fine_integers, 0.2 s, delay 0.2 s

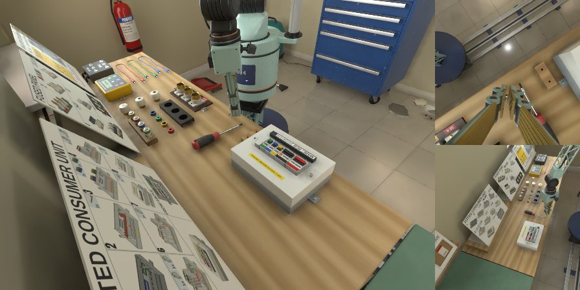R 630 165 48, -1 8 -100, 92 38 2, 7. Base. Camera 1275 465 534, -63 -39 -67, -44 89 -10
63017,16499,4825,-17191,-25657,-869,719,0,0,0

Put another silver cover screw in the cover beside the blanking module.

66270,18961,6554,-17189,-22825,-4315,0,-2,11,0
